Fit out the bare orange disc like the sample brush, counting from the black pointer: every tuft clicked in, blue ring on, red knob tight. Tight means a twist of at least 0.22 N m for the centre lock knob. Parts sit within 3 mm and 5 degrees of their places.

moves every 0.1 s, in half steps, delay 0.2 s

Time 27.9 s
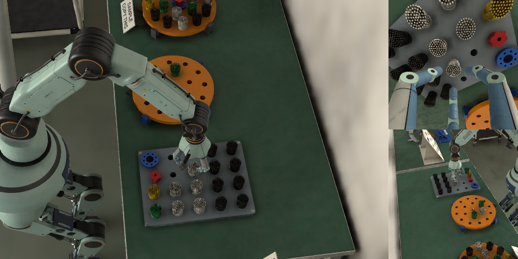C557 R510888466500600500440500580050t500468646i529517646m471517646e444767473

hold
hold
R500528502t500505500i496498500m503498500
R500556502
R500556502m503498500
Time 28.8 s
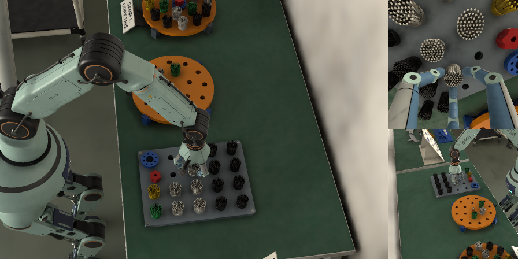C557 R510900467500600500440500580040t500474646i524514646m475515646e450773473

Rt500504500i497498500m503498500
Rt500502500i496498500m504498500
R500496500i499500500m501500500
R500474500t500512495i486492493m514492493
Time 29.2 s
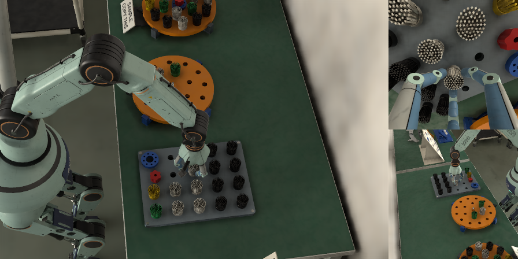C557 R510900467500600500440500580033t500477647i522512646m478513646e450773473

R500446500t500523488i473484483m527484483
R498422502t500529482i465480474m535479474
R497408510t500528483
R488418533t500527484
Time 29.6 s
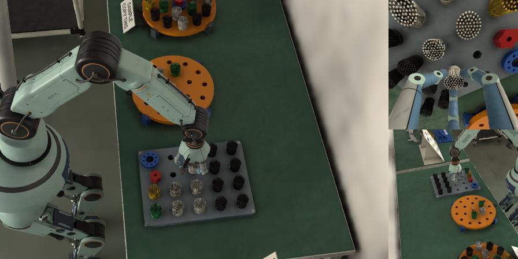C557 R510891467500600500440500580029t500480646i520511645m479512645e444767474

R479438560500502502500
R473466582t500526485
R470488591502502500500
R470498595502504500500
